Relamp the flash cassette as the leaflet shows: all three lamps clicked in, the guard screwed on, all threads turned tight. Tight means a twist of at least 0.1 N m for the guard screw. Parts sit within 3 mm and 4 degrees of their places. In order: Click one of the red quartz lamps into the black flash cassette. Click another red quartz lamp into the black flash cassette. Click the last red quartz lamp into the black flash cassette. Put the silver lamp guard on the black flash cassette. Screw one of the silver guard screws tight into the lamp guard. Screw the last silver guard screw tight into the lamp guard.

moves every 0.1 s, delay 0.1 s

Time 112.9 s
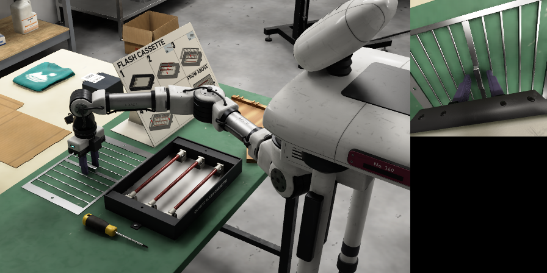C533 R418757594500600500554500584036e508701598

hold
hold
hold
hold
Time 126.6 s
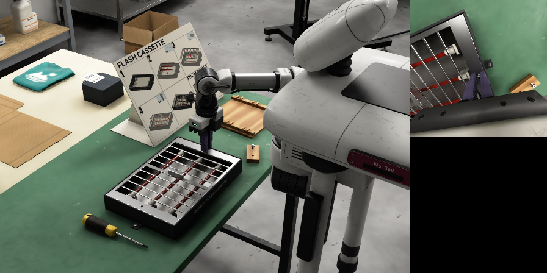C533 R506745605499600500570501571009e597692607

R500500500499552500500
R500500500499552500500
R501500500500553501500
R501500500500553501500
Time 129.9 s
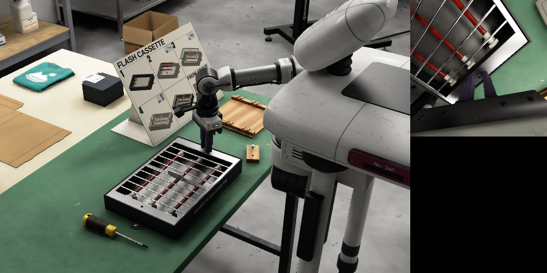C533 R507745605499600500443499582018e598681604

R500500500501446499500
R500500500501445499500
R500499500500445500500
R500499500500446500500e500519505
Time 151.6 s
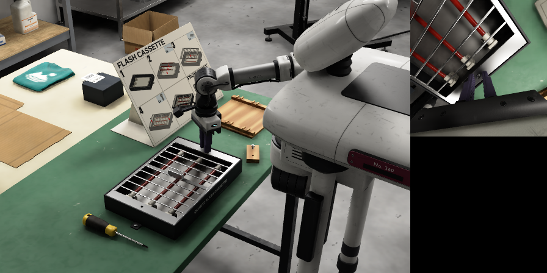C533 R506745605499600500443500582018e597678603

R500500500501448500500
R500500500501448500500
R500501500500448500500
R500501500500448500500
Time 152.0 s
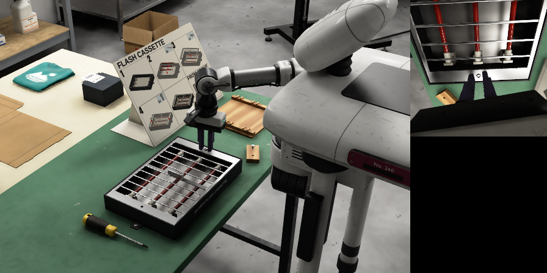C533 R506745605499600500402499518018e597685605

R500500500501448500500e500518505
R500500500501448500500
R500500500500448500500
R500500500500448500500
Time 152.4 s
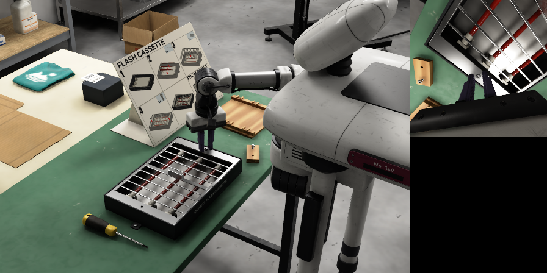C533 R506745605499600500412499452018e597690607

R500500500501448500500
R500500500501448500500
R500500500500448499500
R499500500500448499500
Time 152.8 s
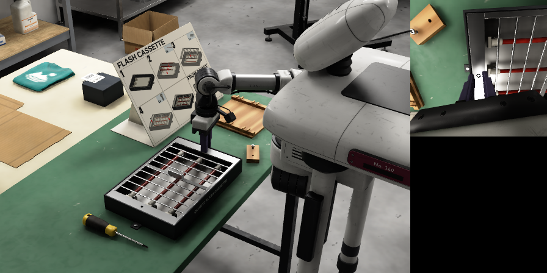C533 R506745605499600500481500402018e596697608

R500500500500448500500
R500500500500448500500
R500501500501451500500e501495499
R500500500501470500500
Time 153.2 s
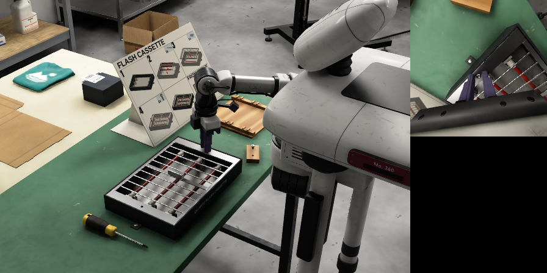C533 R506745605499600500556500417018e596699609

R501500500500490500500
hold
R500500501500500500500
hold
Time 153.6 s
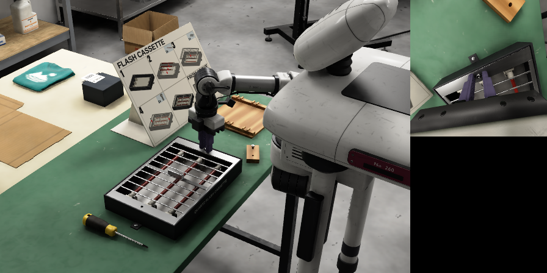C533 R506745605499600500570501428018e596698608

hold
hold
R500500500500500500482
hold
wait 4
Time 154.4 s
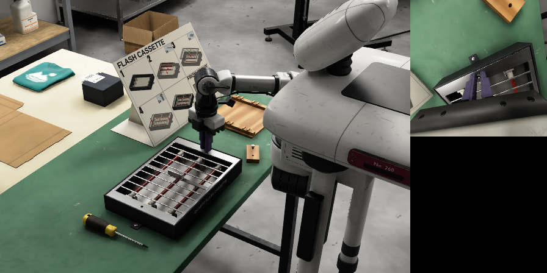C533 R506745605499600500570501428009e596698608

R499500500500504500500
R499500500500523500500
R499500500500543500500
R500500500500552501500
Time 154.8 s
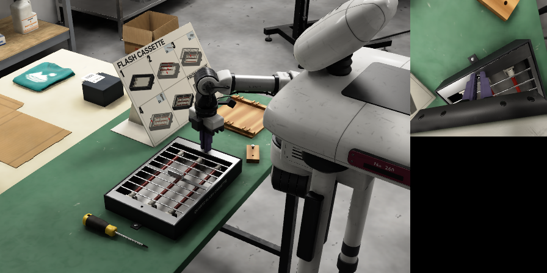C533 R506745605500600500551500414009e596695608

R499500500500554501500
R499500500500555501500
R499500500499555500500
R499500500499555500500
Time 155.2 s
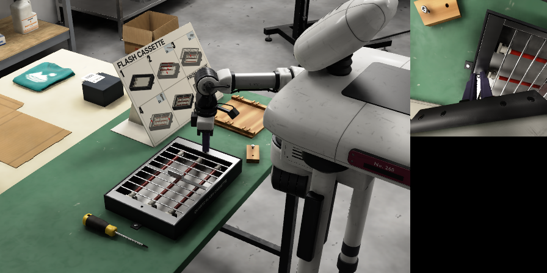C533 R506745605499600500472500404009e597689607

R499500500500554500500
R499500500500554501500
R499500500500554501500
R499500500500555500500
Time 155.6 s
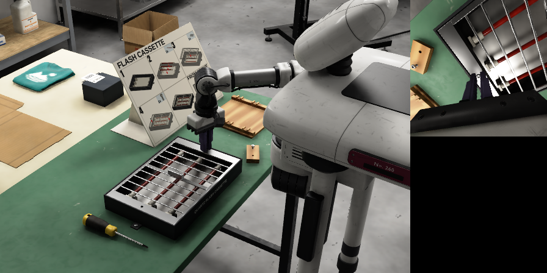C533 R506745605499600500411499454009e597682604

R500500501500555500500e498494498
R500500501500554500500e501502500
R500500500500551500510
R500500500500532500506
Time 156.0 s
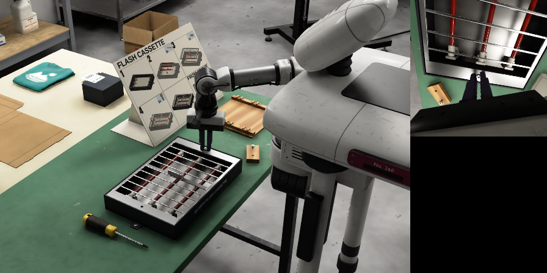C533 R506745605499600500403499524009e597680604

R500500500500511500500
hold
R500500500500498500500
R500500500500486500500
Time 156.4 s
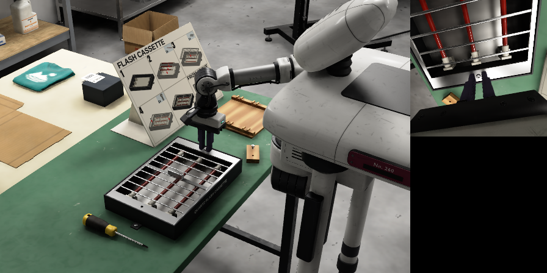C533 R506745605499600500414499550015e597678603

R500500500500476500500
R500500500500482500500
R500500500500493500500
hold
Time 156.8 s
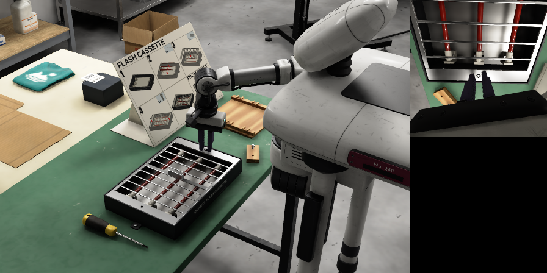C533 R506745605499600500404499528015e597680604

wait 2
R500501500
hold
R500502500
R500501500500500500485
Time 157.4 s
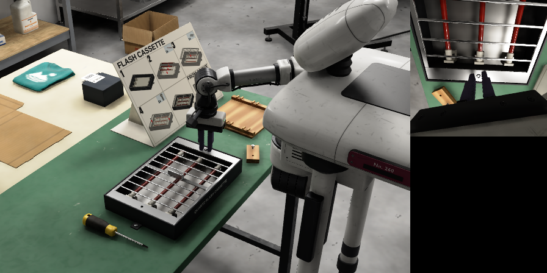C533 R506746605499600500404499528015e597680604

hold
hold
hold
R500500500500503501500
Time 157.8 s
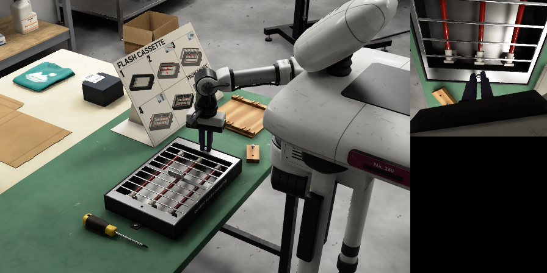C533 R506746605499600500404499528009e597680604

R500500500500518501500e501498499
R500500500500534500500e499496499
R500500500500542500500e499505502
R500500500500540500500
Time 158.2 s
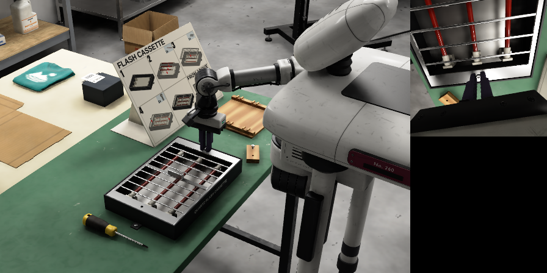C533 R506746605499600500414499551009e597679603

R500500500500525500500
hold
hold
hold
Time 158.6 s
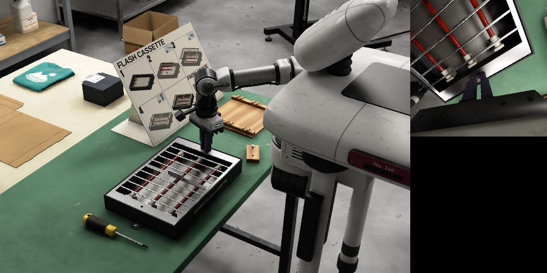C533 R506746605499600500440499580009e597679603

R500500500500500500510
R500500500500500500505
hold
hold
hold
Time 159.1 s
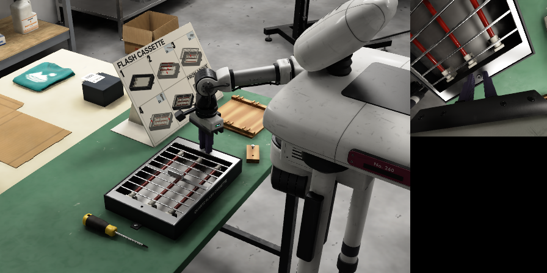C533 R506746605499600500440499580018e597679603

hold
hold
R500498500
R500498500500488500504
R500498500500468500500
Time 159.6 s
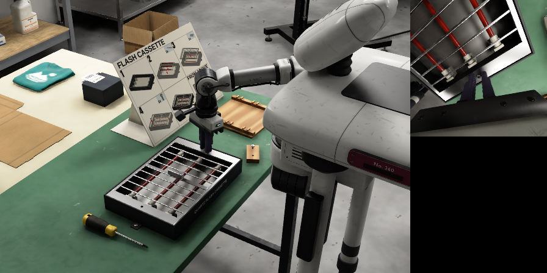C533 R506745605499600500440499580014e597679603

R499500500500454500500e501519506
R500500500500449500500
R500500500500448500500
R500500500501448500500
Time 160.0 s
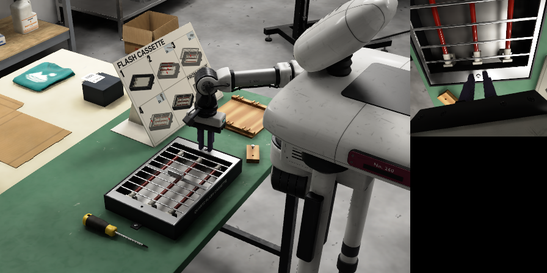C533 R506745605499600500402499522018e597687606

R500501500501448500500
R500500500500448500500
R500500500500448500500
R500500500501448500500
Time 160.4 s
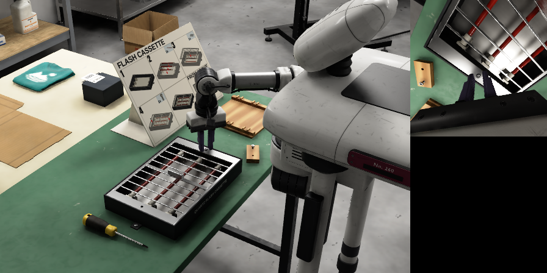C533 R506745605499600500415499447018e597693607

R500500500501448500500
R500500500500448499500
R500500500500448499500e497516504
R500500500500448500500
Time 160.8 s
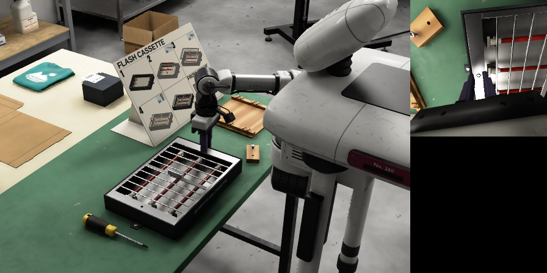C533 R506745605499600500477500403018e596699609

R500500500501448500500e501502500
R500500500501448500500e503490498
R500500500500449500500
R500500500500449500500
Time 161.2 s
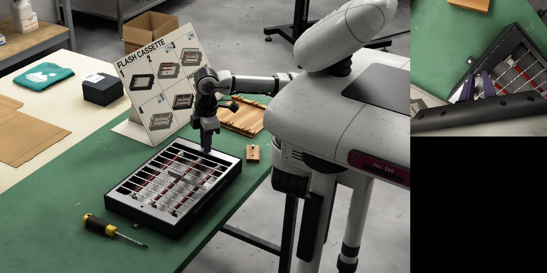C533 R506745605499600500553501415018e596699609

R500501500500448500500
R500500500500448499500e502492499
R500500500501448500500
R500499500501448500500
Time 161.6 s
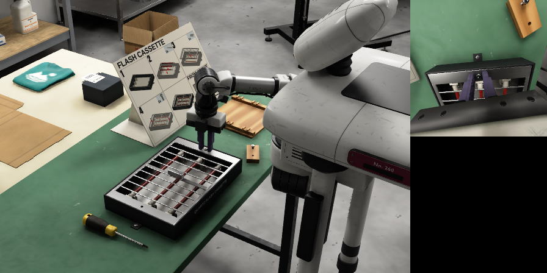C533 R506745605499600500597501476018e596699609

R500500500500448500500
R500500500500448499500e500496500
R500500500501448500500e501489498
R500500500501448500500
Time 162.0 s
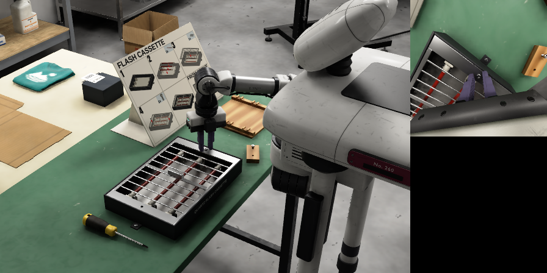C533 R506745605499600500586501552018e596699609

R500501500500448499500
R500500500500448499500
R500500500500460500500
R500500500500481500500
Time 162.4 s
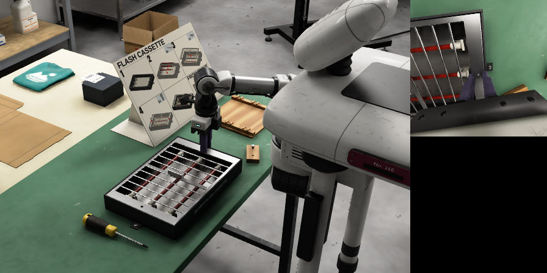C533 R506745605499600500534500594018e596702609

hold
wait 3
R500501500500500500482
hold
R500500500
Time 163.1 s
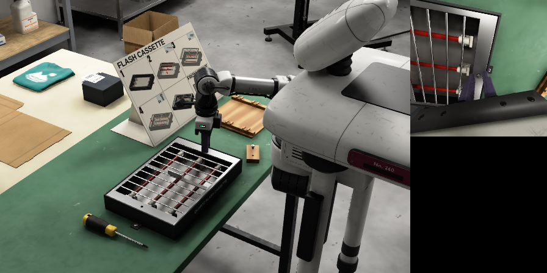C533 R506745605499600500517500598018e595703609

hold
hold
hold
R500500500500504500500
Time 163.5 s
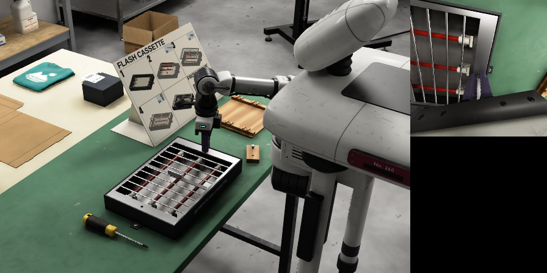C533 R506745605499600500517500598009e595703609

R500500500500522500500
R500500500500542500500
R500500500500551500500
R500500500500553501500
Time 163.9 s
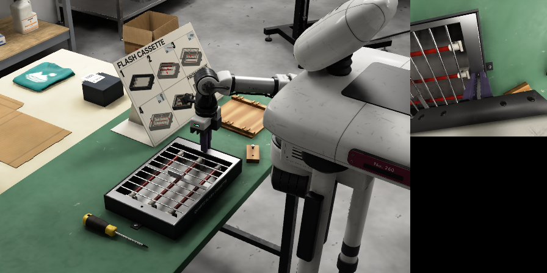C533 R506745605499600500556500583009e596701609

R500500500500553501500
R500500500499553500500
R500500500499553500500
R500500500500554500500
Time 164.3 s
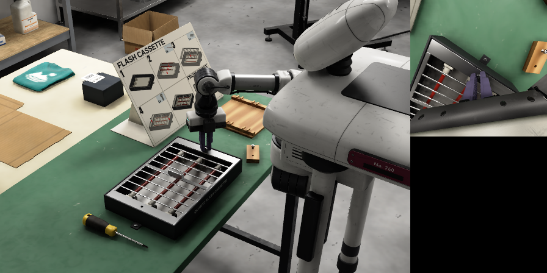C533 R506745605499600500600501508009e597694608

R500500500500554500500
R500500499500553501500
R500500499500553501500
R499500500499553500500
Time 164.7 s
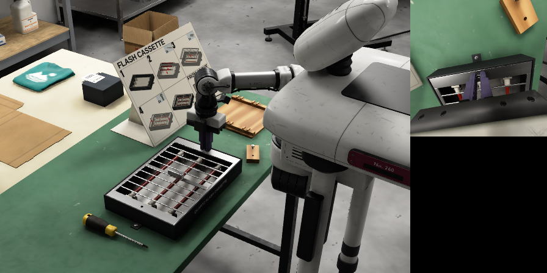C533 R506745605499600500575501433009e597688606

R499500500499553500500
R499500500500553500500
R500500500500554500500
R502500500500555500500e501487495
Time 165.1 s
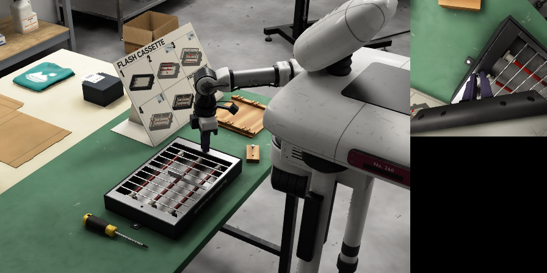C533 R505745605499600500505500400009e596681604

R503500500500555500500e502499499
R505500499499555499500
R506500498498555498500e501498499
R505500496498554498500e500503501
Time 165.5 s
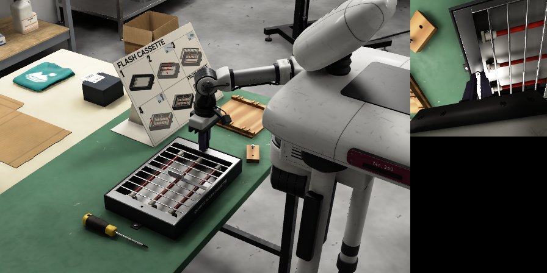C533 R505745606497600502433499426009e597680604

R505501495497556499500e500498499
R504501495497554499500e501503501
R503501494497554499500e500503501
R501501494497550500510
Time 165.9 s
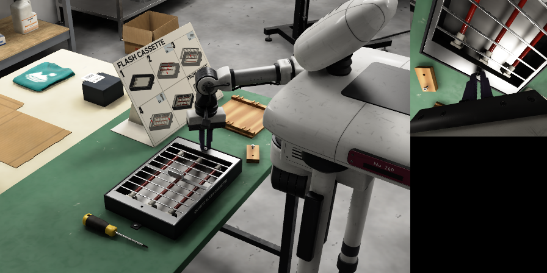C533 R506745606499600502401499489009e597680604

R500501494498531500506
hold
hold
hold
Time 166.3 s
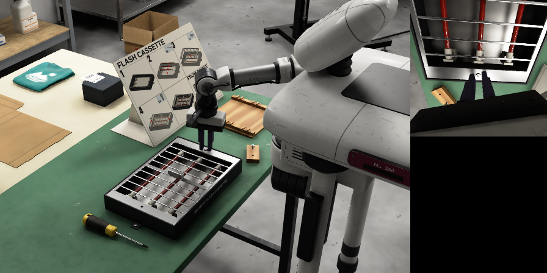C533 R506745605499600501404499527015e597677603

hold
hold
hold
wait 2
R501500501
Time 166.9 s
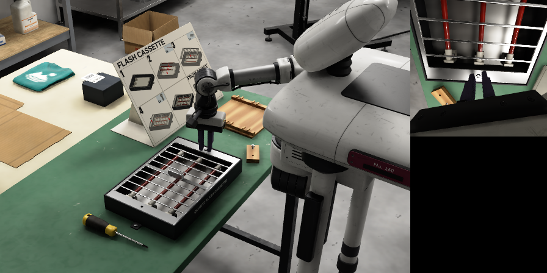C533 R506745605499600500404499526015e597678603

hold
R500500500
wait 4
R500501499
R500501499500500500485
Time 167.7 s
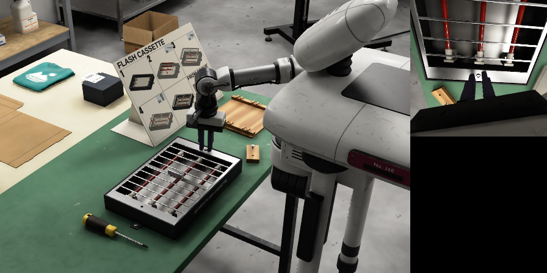C533 R506745605499600500404499526015e597678603

hold
hold
hold
hold
